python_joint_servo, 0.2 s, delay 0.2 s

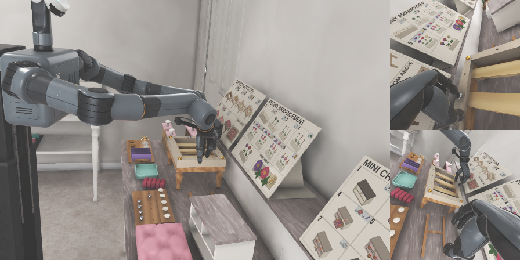R joints 76 42 -71 78 105 -54 -34, 647 -21 254, 0 0 -100, 23 97 0, 42, tips 17 17 124, 26 76 124, 6 76 125, -13 40 66. L joints 35 58 -33 76 77 -51 -24, 676 377 173, 7 4 -100, -84 55 -3, 12, tips 17 -26 124, 25 -66 124, 6 -43 75, -13 -40 66. Torso joints 743. Base. Camera 676 -1238 759, -5 95 -32, 99 8 8
right.servo_j([1.322, 0.740, -1.247, 1.364, 1.841, -0.941, -0.590])
right.gripper.move(0.042)
right.move_thumb(0.017, 0.017, 0.124)
right.move_index(0.026, 0.076, 0.124)
right.move_middle(0.006, 0.076, 0.125)
right.move_ring(-0.013, 0.040, 0.066)
left.servo_j([0.617, 1.006, -0.569, 1.332, 1.350, -0.889, -0.424])
left.gripper.move(0.012)
left.move_thumb(0.017, -0.026, 0.124)
left.move_index(0.025, -0.066, 0.124)
left.move_middle(0.006, -0.043, 0.075)
left.move_ring(-0.013, -0.040, 0.066)
torso.move(0.743)
base.move(0.000, 0.000, 0.000)

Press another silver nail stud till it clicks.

right.servo_j([1.323, 0.738, -1.247, 1.361, 1.841, -0.942, -0.590])
right.move_middle(0.006, 0.075, 0.125)
right.move_ring(-0.013, 0.041, 0.066)
left.servo_j([0.517, 1.092, -0.562, 1.639, 1.232, -0.900, -0.186])
left.gripper.move(0.013)
left.move_index(0.025, -0.068, 0.125)
